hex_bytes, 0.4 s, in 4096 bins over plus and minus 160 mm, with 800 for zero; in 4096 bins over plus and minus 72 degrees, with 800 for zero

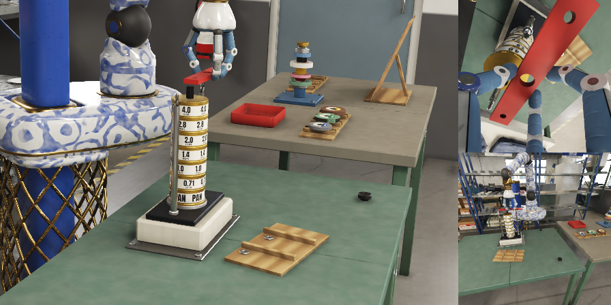R -23 287 1604, 0 100 0, 95 0 -30, 36, tips 0 -32 147, 21 12 145, -18 11 146. Base. Camera 1384, 1 28 96, 100 -4 0

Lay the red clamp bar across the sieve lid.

75379381780B7FF7F2DAF800800800800800800800800800800800800
